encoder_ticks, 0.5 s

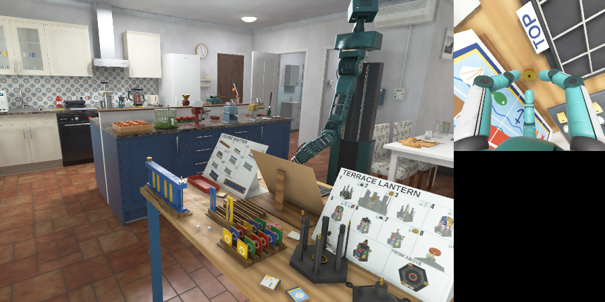R joints 1 13 69 -40 -70 -101, 470 -72 43, 0 0 -100, -35 94 0, 39, tips 0 -27 153, 24 14 152, -24 14 153. Torso joints 837. Base. Camera 1642 566 589, -71 -66 -25, -69 73 2
2058,2196,2829,1597,1252,900,39,0,-27,153,24,14,152,-24,14,153,837,0,0,2048

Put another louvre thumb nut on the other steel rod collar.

2056,2223,2711,1572,1320,966,38,0,-27,152,23,13,151,-24,14,153,837,0,0,2048
